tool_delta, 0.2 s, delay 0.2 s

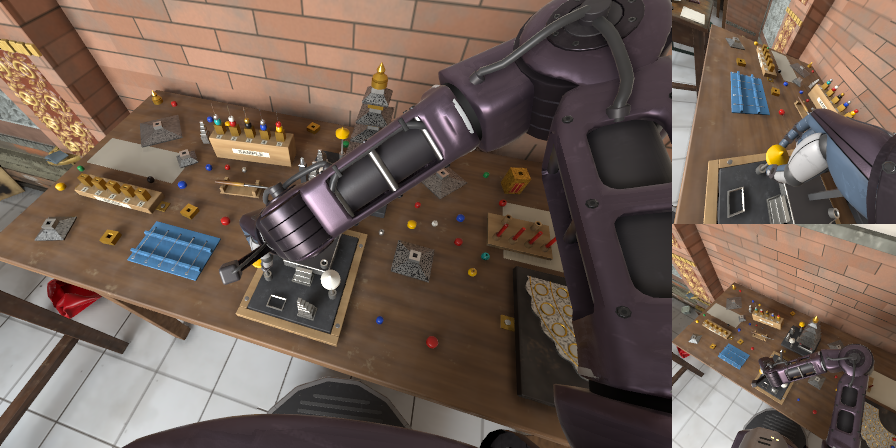R -121 426 227, -12 99 -11, -55 3 84, 15, tips 13 20 105, 13 58 105, 6 37 54, -8 35 48, -18 35 44. Base. Head 7 56. Camera 1323, 0 83 56, 100 0 0

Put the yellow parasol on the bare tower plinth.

R500500500500500500504t500497500i500503500m500500500r500500500l500500500 E499500
